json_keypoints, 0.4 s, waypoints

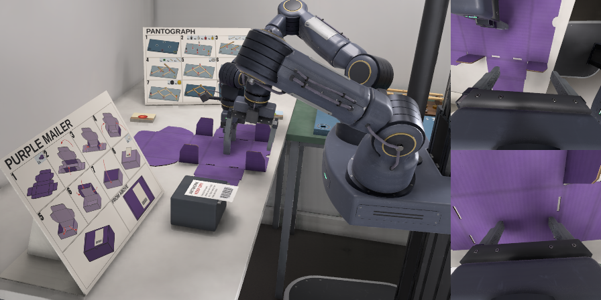R 454 -198 15, 1 0 -100, -7 -100 0, 96. L 390 -50 94, 12 -6 -99, -99 7 -12, 110. Base. Camera 332 1276 677, 8 -90 -42, -99 -11 4
{"right": {"points": [453.2, -197.8, 134.7, 457.8, -140.0, 14.7, 450.0, -255.8, 14.8]}, "left": {"points": [375.8, -42.3, 212.9, 325.4, -44.8, 86.2, 454.1, -54.3, 101.8]}, "base": [0.0, 0.0, 0.000]}

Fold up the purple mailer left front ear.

{"right": {"points": [452.3, -198.1, 123.9, 456.5, -139.9, 4.1, 448.6, -255.6, 3.8]}, "left": {"points": [383.1, -42.8, 185.3, 332.6, -45.3, 58.6, 461.2, -54.8, 74.1]}, "base": [0.0, -0.1, 0.000]}
